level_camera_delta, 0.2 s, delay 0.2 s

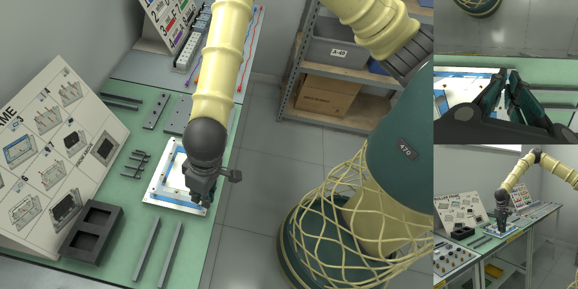R 6 640 344, 1 100 0, -46 0 -89, 8. Base. Camera 1568, 5 77 63, 100 -6 0

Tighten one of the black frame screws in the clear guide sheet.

R493502494500591500492 B500500500
